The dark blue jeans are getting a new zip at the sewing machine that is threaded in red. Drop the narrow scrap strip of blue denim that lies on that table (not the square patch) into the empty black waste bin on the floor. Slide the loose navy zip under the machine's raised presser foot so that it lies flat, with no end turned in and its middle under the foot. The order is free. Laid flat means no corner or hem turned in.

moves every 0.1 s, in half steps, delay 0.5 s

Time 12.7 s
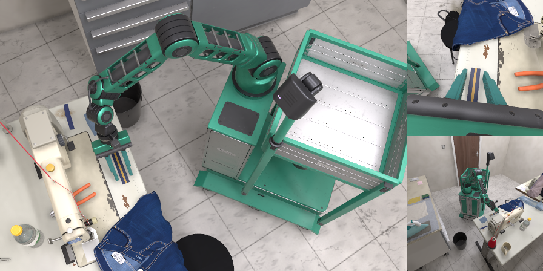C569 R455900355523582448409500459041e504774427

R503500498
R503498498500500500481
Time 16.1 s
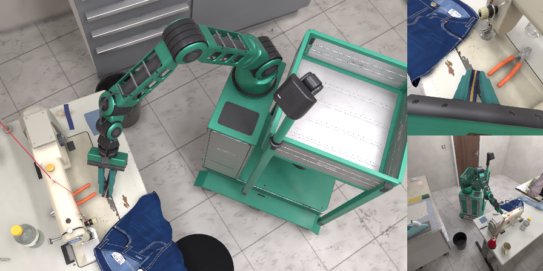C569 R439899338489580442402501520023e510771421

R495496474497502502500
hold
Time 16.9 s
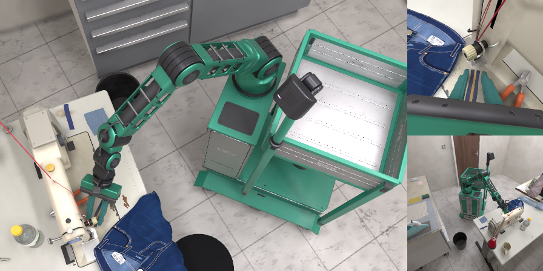C569 R432901314479577439405500532033e508780408

R529496580498518501500
R528500579500518500500
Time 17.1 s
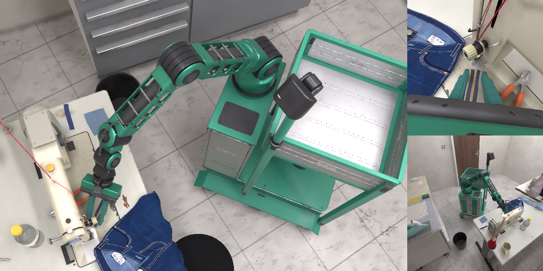C569 R432901314479577439405500532033e508780408

R521500562500514500500
R516500538500510500500
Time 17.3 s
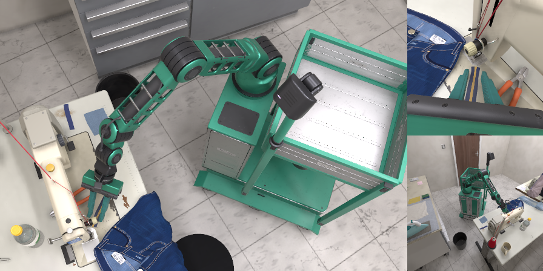C569 R434899318478576439406500534033e509778410

R509500518
hold
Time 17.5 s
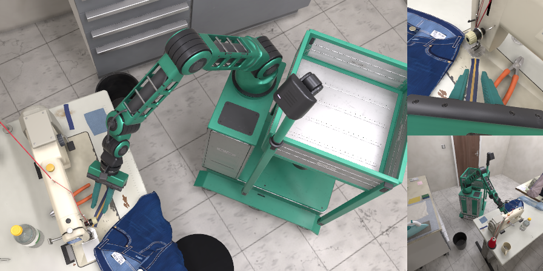C569 R436898327474576440408500540022e512772413

hold
hold
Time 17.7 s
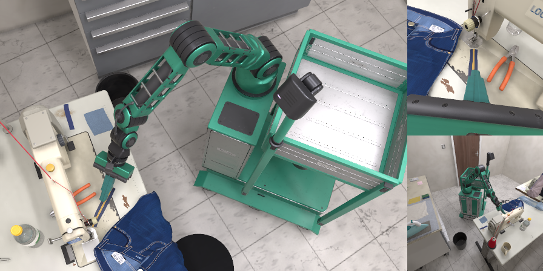C569 R439898335470576442411500546000e516768417

R508508504
R515516507
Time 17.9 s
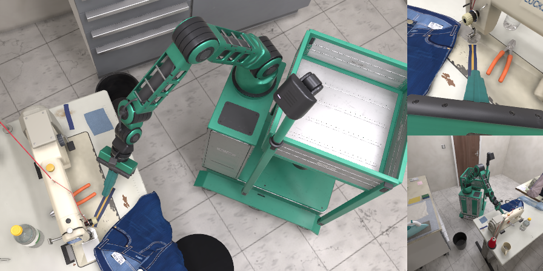C569 R440898338468575442412500548000e517766419

R514518505
R506514498
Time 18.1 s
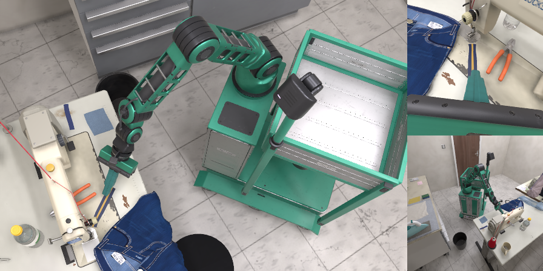C569 R440898339468575443412500548000e518765419

R497510485
R492502469
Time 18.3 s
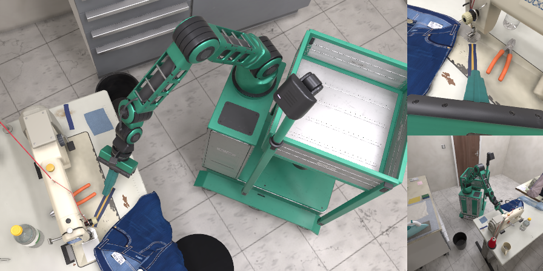C569 R440898339468576443412500548000e518765419

R486502451500498500500
R481502437500496500500e470542470
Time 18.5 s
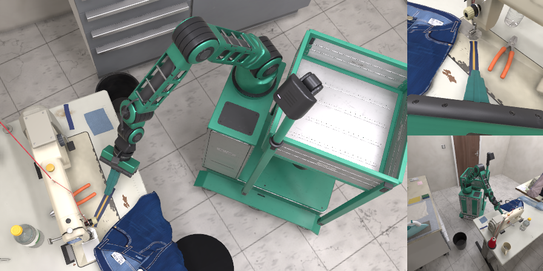C569 R442900340468576443412500548000e517766419

R476502431500496500500e470546465
R477502428500496500500
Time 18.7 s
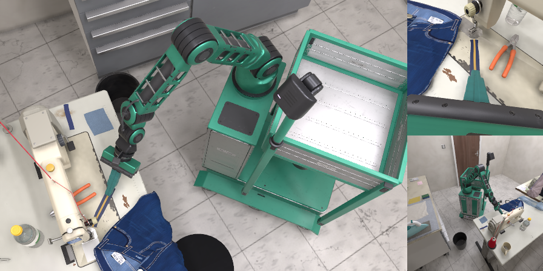C569 R442902339468575443412500548000e517766418

R478502429
R481500440500498500500
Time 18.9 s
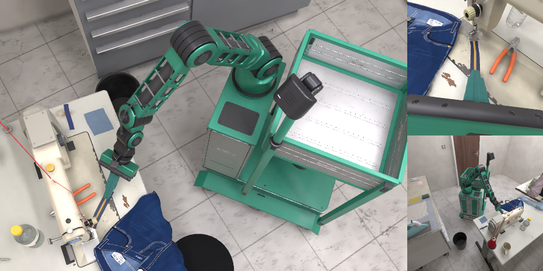C569 R441902335468575443412500548000e516768417

R486500451500498500500
R491500467500498500500
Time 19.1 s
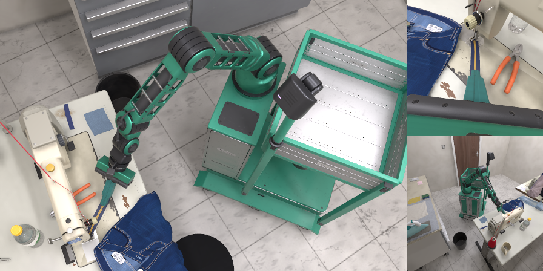C569 R438902328469575442412500547000e515770414

R495496484
R499490496
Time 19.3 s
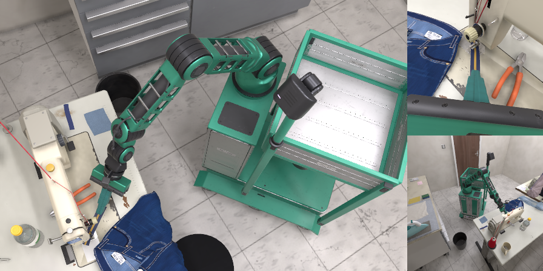C569 R435902321470575441411500545000e513774410

R506478511
R509472523
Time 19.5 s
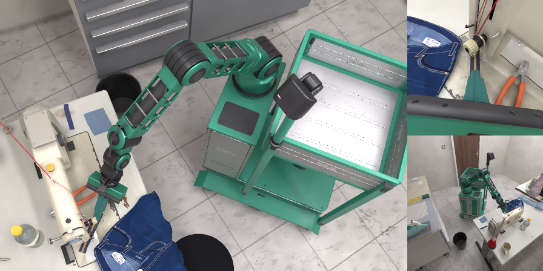C569 R433902315471575441411500545000e512777407

R507478517
hold
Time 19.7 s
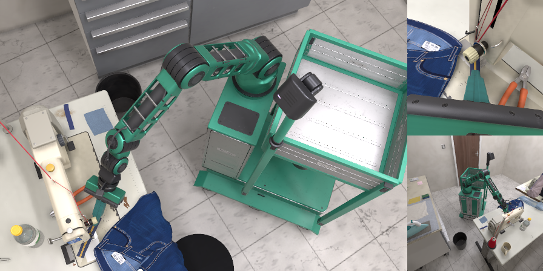C569 R432902312471576441410500544000e511779405

hold
hold
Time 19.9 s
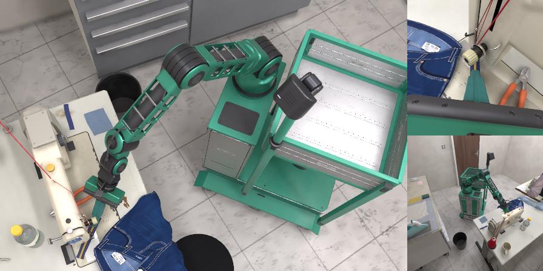C569 R432901312471576441410500544000e511779405

R506492518500504500540
R511484539502508499540
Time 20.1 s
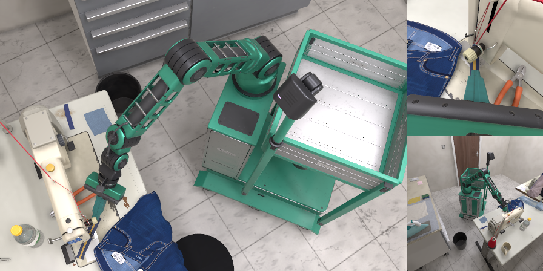C569 R433898315471575441410500544000e512776407

R516474563504512499540
R519472580504516499540
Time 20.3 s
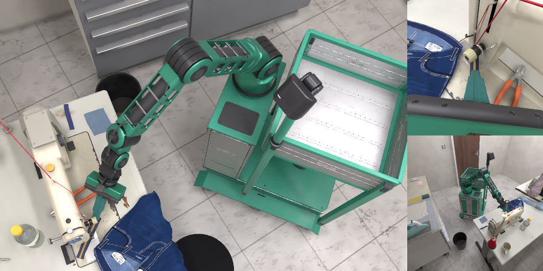C569 R433897315471575441410500544000e513776408

R518468596503520498516
R513470602505522496500
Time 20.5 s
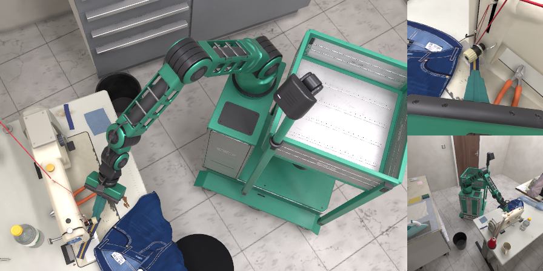C569 R433897315471575441410500544000e513776408

R503476602505524496500
R493480605505524496500
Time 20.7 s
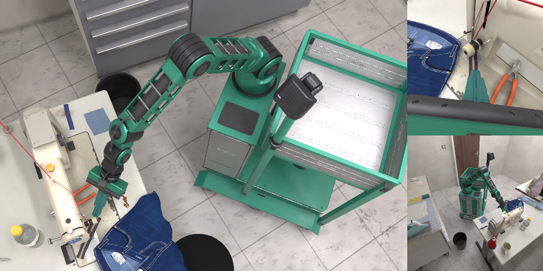C569 R434895321469576443412500548015e515773410

R477488607505524496500e500488530
R467494604503524498500e491498524
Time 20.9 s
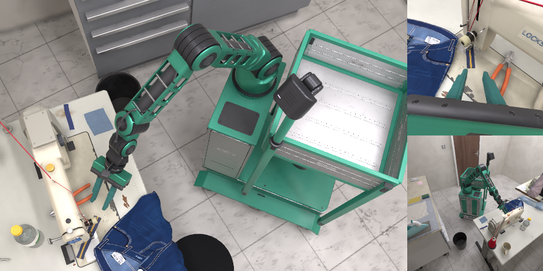C569 R436892330466577446416500554046e519767414

R462498600503524498500
R458500601503524498500
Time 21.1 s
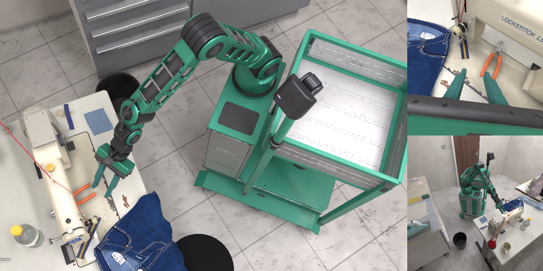C569 R437889341462578450420500560046e523761419

R455500600502526499500
R455500600502526499500
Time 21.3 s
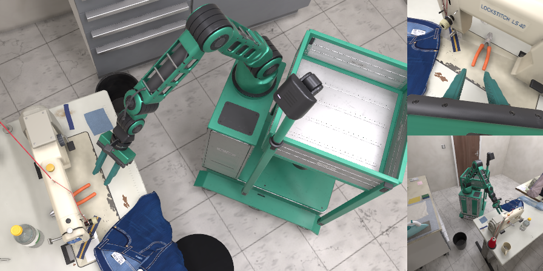C569 R436887353459579454426500568046e527758424

R457500596503524498500
R453502602503524498500
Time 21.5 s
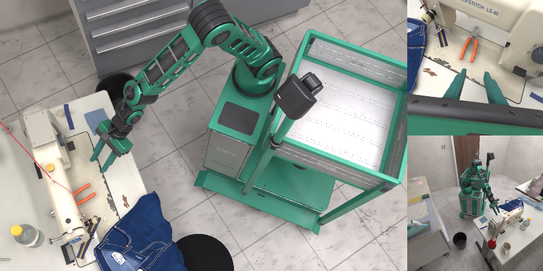C569 R432887364455580459433500574046e528756426

R451506596500520500500
R447510594500518500500
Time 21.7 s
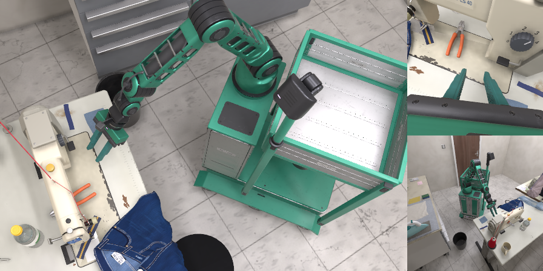C569 R427887375453580464440500580046e528755429

R446512585501516502500
R449514572500512503500
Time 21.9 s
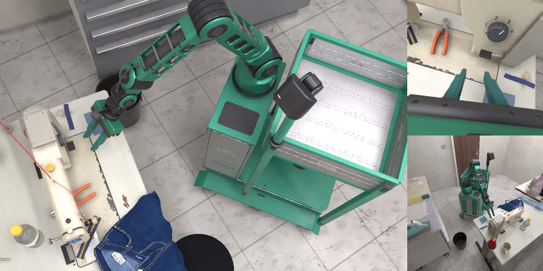C569 R422887386450581469447500585046e527755432

R460512554500508503500
R475508533500504503500
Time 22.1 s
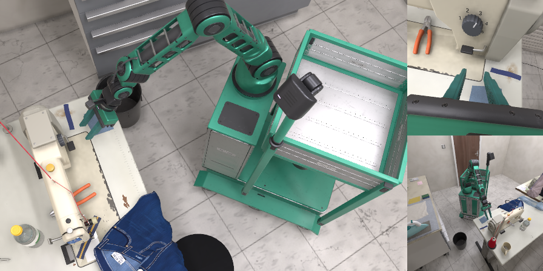C569 R417888397448581474455500589046e525755434

R486502515
hold
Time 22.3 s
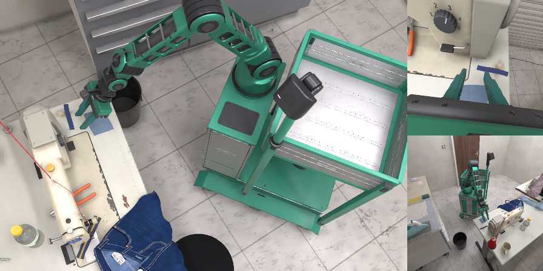C569 R411889407447581477460500592046e522756437

hold
hold
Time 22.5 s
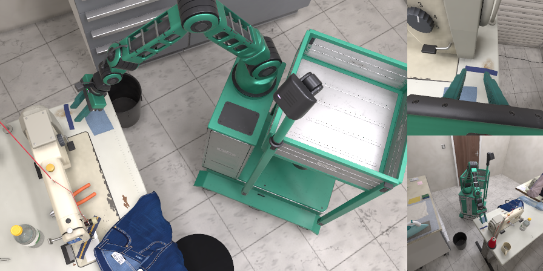C569 R405891414445581479464500593046e518758439

R494506495e467526489
R484518492
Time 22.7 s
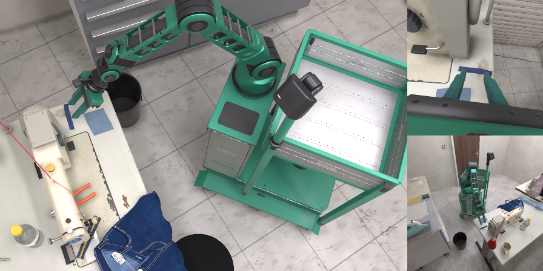C569 R403892417444580479465500594046e516759440

R478528487500498500500
R476526488
